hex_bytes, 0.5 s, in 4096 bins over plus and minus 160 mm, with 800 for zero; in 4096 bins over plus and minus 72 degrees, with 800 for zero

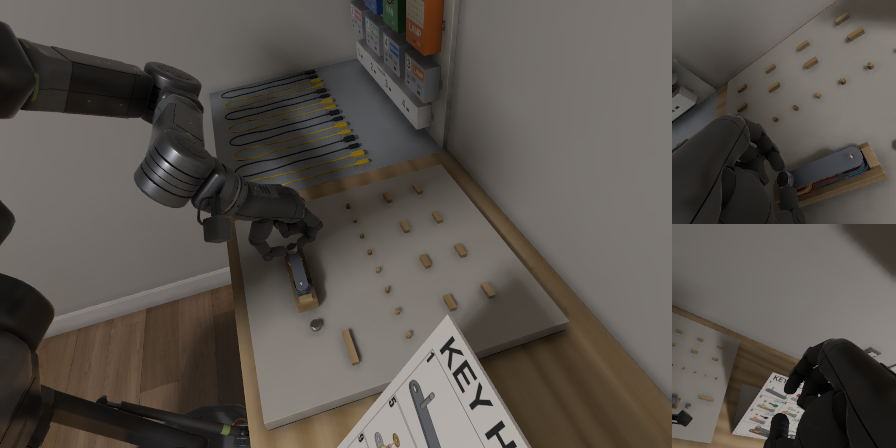R -176 -30 249, 0 100 0, 100 0 1, 11, tips 18 29 106, 17 65 108, 6 44 74, -10 40 66, -21 39 60. L -124 465 418, 0 100 0, -90 0 -44, 8, tips 19 -31 106, 18 -64 108, 7 -45 67, -10 -42 60, -21 -41 55. Base. Camera 533, -8 70 71, 99 12 0

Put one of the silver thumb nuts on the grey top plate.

800800800800800800E21800800800800800800800800800800800800800800800800800800800800800FFF7E07937DF81887F7E180080080E80180080C800800800800800800
